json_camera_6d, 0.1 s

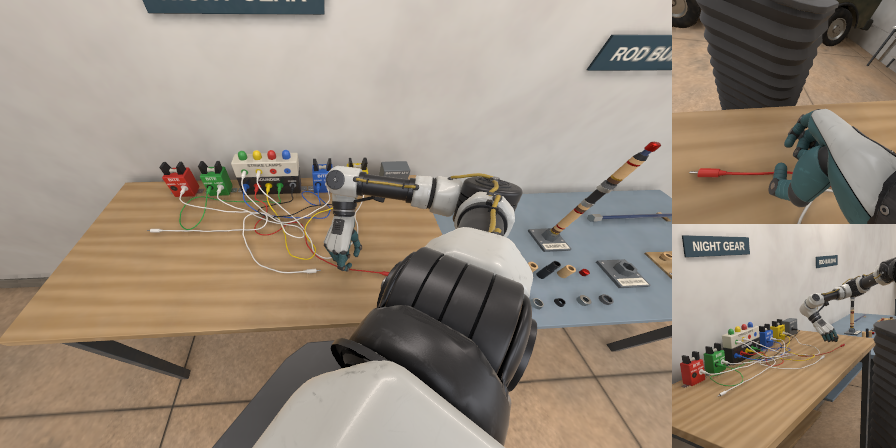R 48 107 659, 33 75 58, -50 66 -57, 13, tips 18 27 106, 17 67 108, 7 43 74, -10 40 66, -22 39 60. Base. Head -51 49. Camera 627, 1 -65 -76
{"arm": {"position": [0.048, 0.107, 0.659], "rotation": [0.804, 0.103, -0.585, -0.496, 0.658, -0.567], "gripper": 0.013, "thumb": [0.018, 0.027, 0.106], "index": [0.017, 0.067, 0.108], "middle": [0.007, 0.043, 0.074], "ring": [-0.010, 0.040, 0.066], "little": [-0.022, 0.039, 0.060]}, "base": [0.000, 0.000, 0.000], "head": [-0.898, 0.849]}

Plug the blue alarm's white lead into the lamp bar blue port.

{"arm": {"position": [0.050, 0.108, 0.659], "rotation": [0.805, 0.105, -0.584, -0.497, 0.657, -0.567], "gripper": 0.013, "thumb": [0.018, 0.027, 0.106], "index": [0.017, 0.067, 0.108], "middle": [0.007, 0.043, 0.074], "ring": [-0.010, 0.041, 0.066], "little": [-0.022, 0.039, 0.060]}, "base": [0.004, 0.002, 0.021], "head": [-0.897, 0.849]}
